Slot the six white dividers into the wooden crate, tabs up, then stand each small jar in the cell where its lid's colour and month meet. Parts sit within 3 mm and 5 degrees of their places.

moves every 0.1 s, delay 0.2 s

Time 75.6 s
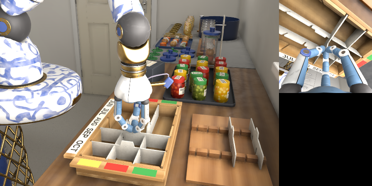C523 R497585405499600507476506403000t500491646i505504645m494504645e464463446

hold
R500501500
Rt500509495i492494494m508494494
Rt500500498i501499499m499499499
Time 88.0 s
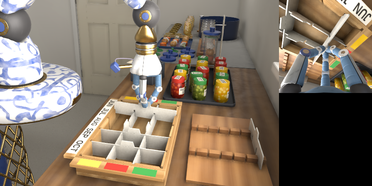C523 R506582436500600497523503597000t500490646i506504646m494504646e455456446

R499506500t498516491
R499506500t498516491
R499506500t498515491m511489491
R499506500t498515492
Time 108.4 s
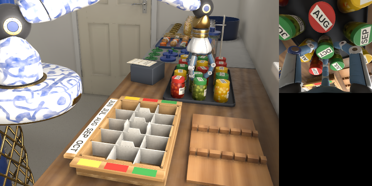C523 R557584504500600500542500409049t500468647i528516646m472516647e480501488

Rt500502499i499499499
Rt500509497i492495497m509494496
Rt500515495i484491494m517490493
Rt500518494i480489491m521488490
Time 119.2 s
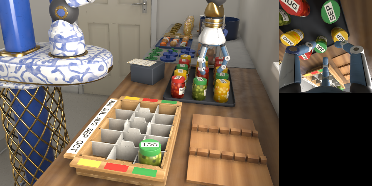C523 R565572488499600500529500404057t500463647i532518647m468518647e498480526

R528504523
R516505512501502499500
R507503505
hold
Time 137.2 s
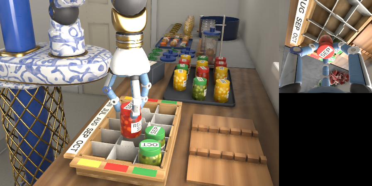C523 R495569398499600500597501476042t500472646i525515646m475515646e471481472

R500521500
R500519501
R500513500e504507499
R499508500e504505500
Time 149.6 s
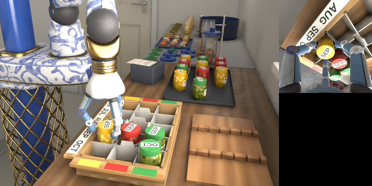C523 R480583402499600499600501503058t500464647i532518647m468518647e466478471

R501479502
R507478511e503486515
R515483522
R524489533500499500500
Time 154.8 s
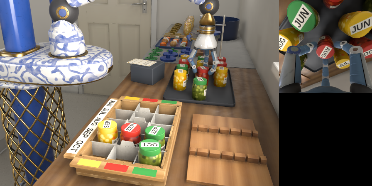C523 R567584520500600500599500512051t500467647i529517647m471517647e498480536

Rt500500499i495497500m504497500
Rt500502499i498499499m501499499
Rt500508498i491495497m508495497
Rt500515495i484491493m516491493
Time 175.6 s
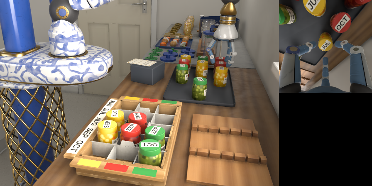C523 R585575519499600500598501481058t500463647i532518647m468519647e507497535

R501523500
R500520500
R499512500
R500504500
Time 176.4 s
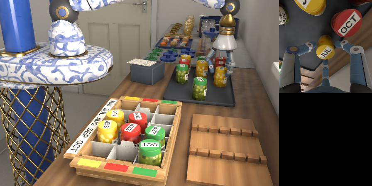C523 R585585519499600500598501481058t500463647i532518647m468519647e508501535

Rt500506500i494497500
Rt500506500i494497500m505497500
Rt500501500i494497500m505497500
Ri499499499m505497499
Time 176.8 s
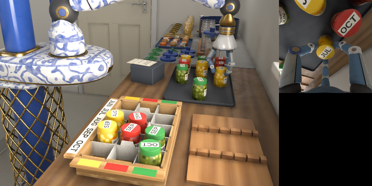C523 R585585519499600500598501481047t500469647i528516647m472516647e508501535

Rt500506498i494496497m505497498
Rt500514496i486492494m513493495
Rt500519493i478487490m519489491
Rt500519492i477486489m520488490
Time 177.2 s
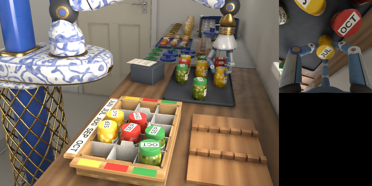C523 R585585519499600500598501481044t500470647i527515647m474514647e508501534

R500497500t500517493m520488490
R500488500
R500477500
R499465499
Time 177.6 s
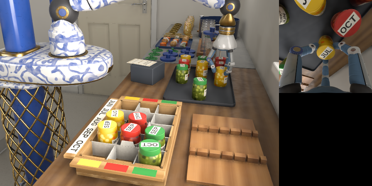C523 R585584519499600500598501481042t500472646i526516647m475514646e508501535

R497456498
R491459492
R483468484499499500500
R473479475e482466501
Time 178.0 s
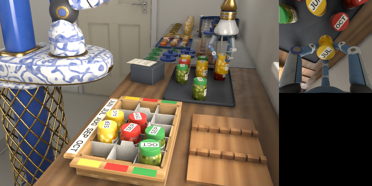C523 R585568519500600500598500481042t500472646i526516647m475514646e506495534

R465487470500499500500e479464499
R461493466e478467495
R460497464500499501500
R460499464500498501500
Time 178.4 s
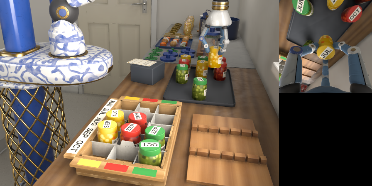C523 R572560507500600500599500483042t500472646i526516647m475514646e498480534

R460499463i479485489
R460499463499499501500
R460499463499499501500
R461499464500499500500
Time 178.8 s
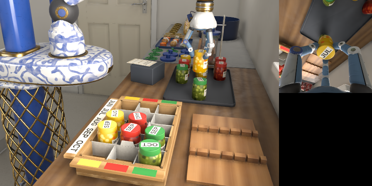C523 R554560491500600500599500485042t500472646i526515647m475514646e489468529

R460499464500499500500
R460499464500499501500
R460499464500499501500e488491488
R461499464499499501500
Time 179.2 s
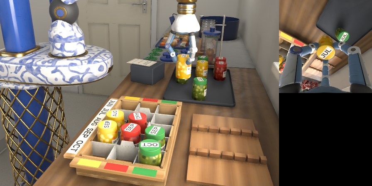C523 R536560476500600500599500487042t500471647i526515647m475514646e480461522

R460499464499499501500
R460499464500499500500
R460499463500498500500
R461499464
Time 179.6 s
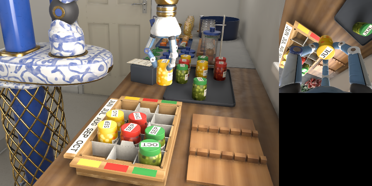C523 R519560460500600500599500488042t500471647i526515647m475514646e475457516

R461499464
R460500464499499501500i479486490m520489491
R462501465
R468504470500499500500
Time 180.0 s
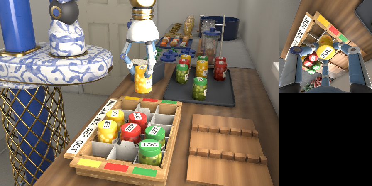C523 R501560444500600500600500490042t500471647i526515647m475514646e469456508

R475508477500499500500
R486513487
R495516496
R500510500
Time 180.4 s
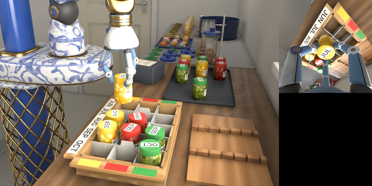C523 R488563432500600500600500492042t500471646i526515647m475515646e467458499

hold
hold
hold
hold
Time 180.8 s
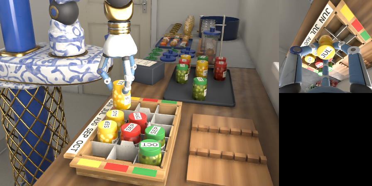C523 R487567432500600500600500492042t500471646i526515647m475515646e468459497

hold
R500499501
hold
hold
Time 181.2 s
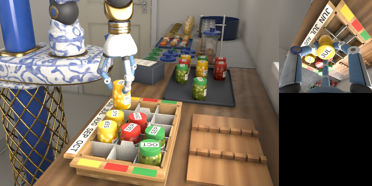C523 R487567432500600500600500492042t500471646i526515647m475515646e468459497

hold
R500509500
R499518499501500500500
R499522499e510511491
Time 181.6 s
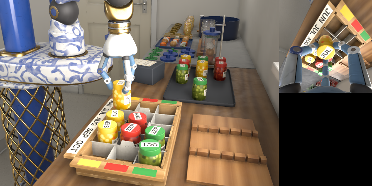C523 R487567432500600500600500492042t500471646i526515647m475515646e468459498

R500523499
R500522500
R499520500
R500514500
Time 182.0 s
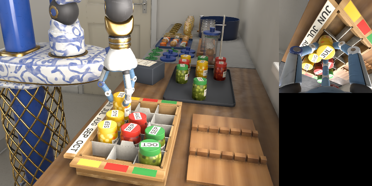C523 R487578432500600501600501492042t500471646i526515647m475515646e472464494

R500508500
hold
hold
hold
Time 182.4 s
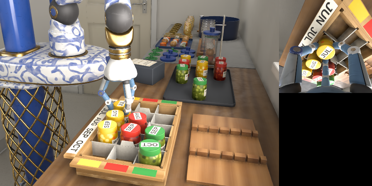C523 R487584432500600501600500492042t500471646i526515647m475515646e473467491

Rt500509497i489492496m510494496
R500500500t500499500i499500500m501500500
Ri501500500m499500500
Rt500499500i501501500m499501500
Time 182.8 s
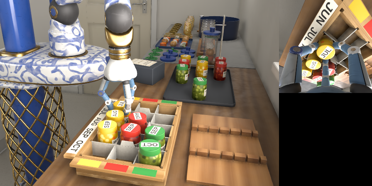C523 R487584432500600501600500492043t500471647i527515647m475515646e473467491

Rt500499500i501501500m499501500
Rt500498500i502501500m498501500
Rt500494500i505502500m495503500
Ri504502500
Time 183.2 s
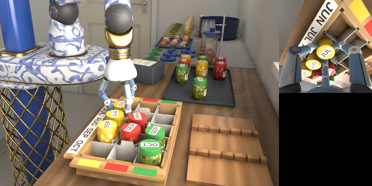C523 R487584432500600501600500492048t500468647i528517647m473516647e473467491

hold
hold
R500494500
R500484500i500500499
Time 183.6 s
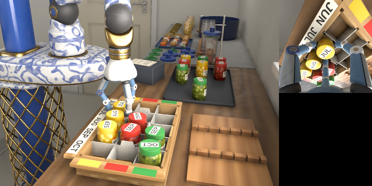C523 R487584432500600501600500492058t500463647i532519647m469518647e473467491

R504479505
R511480512500502500500
R520485521500504500500
R529491530500505500500
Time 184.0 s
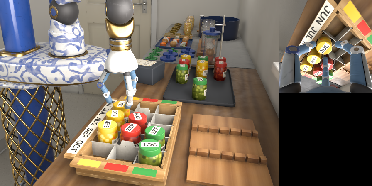C523 R489577433500600501600500491058t500463647i532518646m468519647e472464494

R534496537501505500500
R535498538501506500500
R536499538500506500500e512500526
R536500539500506500500e512502526
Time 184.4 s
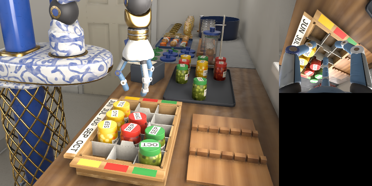C523 R502573447500600501599500484058t500463647i532519646m468519647e474460503

R536500539500506500500e511502524
R535500538501506499500e510503522
R536500538501505499500
R536500538500505499500
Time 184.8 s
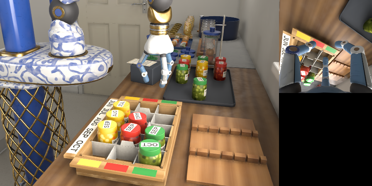C523 R518573463500600500597500475058t500463647i532519646m468519647e479461515

R536500538500506500500
R536500538500506500500
R536500538500506499500
R536500538501506499500
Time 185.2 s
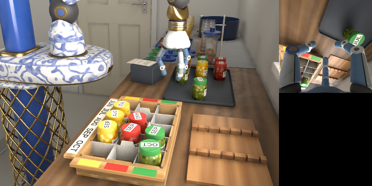C523 R534573480500600500594500466058t500463647i532519646m468519647e484463524

R536500538501506499500
R536500538500505499500
R536500538500505499500
R536500539500506500500e514520520
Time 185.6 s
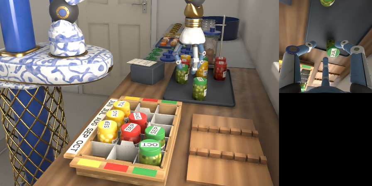C523 R550574497500600500591500458058t500463647i532519646m468519647e489469533

R535500538501506500500e514522519
R535500538501506499500
R536500537500506499500
R537500538500505499500
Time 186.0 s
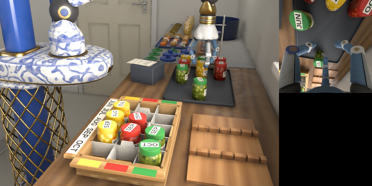C523 R566573514500600500586500450058t500463647i532519646m468519647e495477541

R536500537501505499500
R535500536501506499500
R529502529500505499500
R520504520500503499500
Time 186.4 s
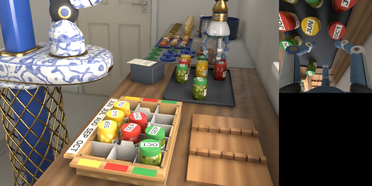C523 R582573531500600500582500442058t500463647i532519646m468519647e502491545

R512503511
R505501504
hold
hold
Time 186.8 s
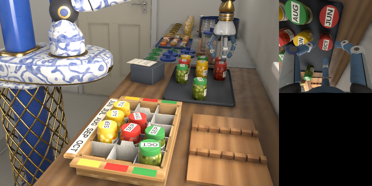C523 R590575538501600499579499439058t500463647i532519646m468519647e508504543

hold
R500506500
R500512500
R500516500
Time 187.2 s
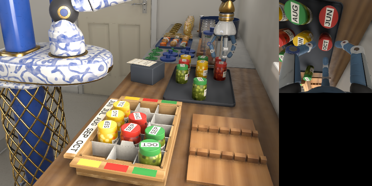C523 R590575538501600500579499439058t500463647i532519646m468519647e508504543

R500517500
R500516500
R500513499
R500507499
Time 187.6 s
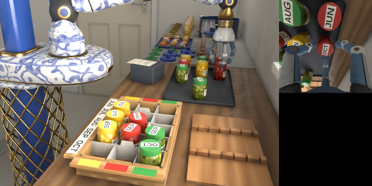C523 R590582538501600500579499439058t500463647i532519646m468519647e509507543

hold
hold
Rt500504500i498499500m502498500
Rt500506500i496498500m504497500
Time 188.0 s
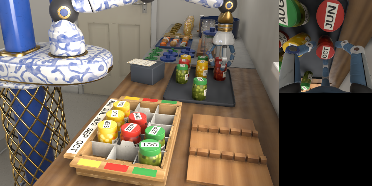C523 R590585538501600500579499439058t500463647i532519646m468519647e509508544

Rt500506500m504497500
Rt500506500i496498500m505498500
Rt500501500i496498500m505498500
Ri496498500m505498500
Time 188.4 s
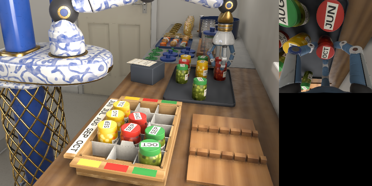C523 R590585538501600500579499439049t500468647i529517646m472516647e509508544

Rt500505498i497498499m504497498
Rt500512496i489494496m512493495
Rt500518494i481490492m519489491
Rt500518493i479488490m521488490
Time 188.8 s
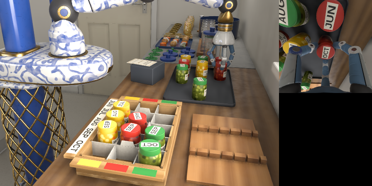C523 R590585538501600500579499439045t500470647i527515647m474515647e509508544

R500497500i480488491
R500489500t500516494
R499478500
R499465499
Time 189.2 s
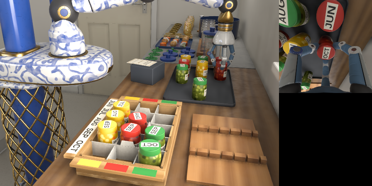C523 R590584538501600500579499439042t500472646i526516646m475515646e509508544

R497456497
R492458488
R486466479
R479478467e485465500
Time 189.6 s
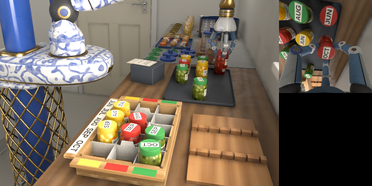C523 R589568537501600500579499439042t500472646i526515646m475515646e507502543

R474488458e483466499
R471494454
R471498453i480489491m521488490
R471499454
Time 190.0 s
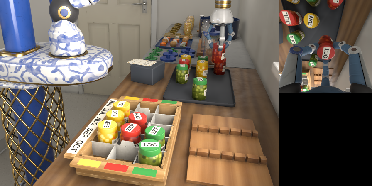C523 R580560522502600500579499439042t500472646i526515646m475515646e501487542

R471499454
R470499453
R471499454
R471499454
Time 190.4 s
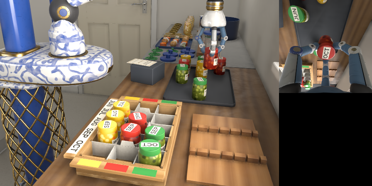C523 R566560501502600500579499439042t500472646i526516646m475515646e495476536

R471499454e493492483
R471499453e494494483
R471499453
R471499453i479490491m521489490
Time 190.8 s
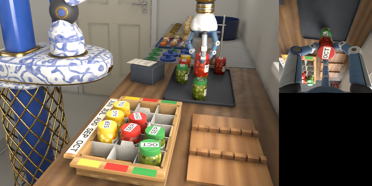C523 R553560481501600500579499439042t500472646i526516646m475515646e491471528

R471499453
R472499454
R472499454
R471499454
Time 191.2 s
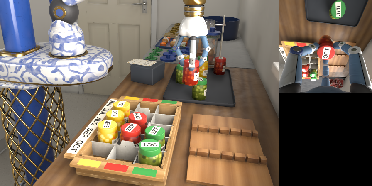C523 R540560460501600500579499439042t500472646i526516646m475515646e488469518

R471499453
R471499453e497506475
R471499453e497508474
R472499454499500500500e495509472
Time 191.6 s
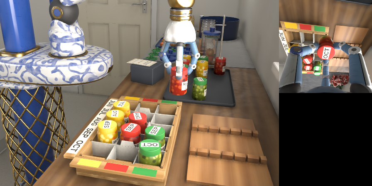C523 R527560440501600501579500439042t500472646i526516646m475515646e486470506

R471499453e493511470
R471499454
R472499454
R471499454
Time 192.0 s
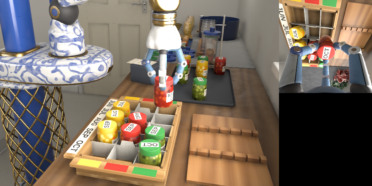C523 R514560419501600500579500439042t500472646i526516646m475515646e484474493

R471499454
R471500453
R472501455
R475505460
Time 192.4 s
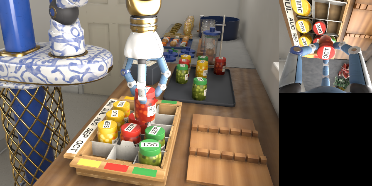C523 R502560399501600501579500439042t500472646i526516646m475515646e478482478

R481508469
R490513483
R496516494
R500510499
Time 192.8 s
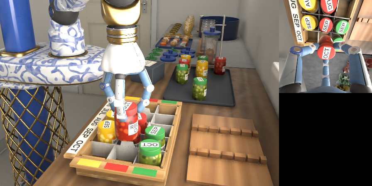C523 R492563384501600501579500439042t500472646i526516646m475515646e470495463

R500503500
Ri479490491m522490490
hold
R500500500
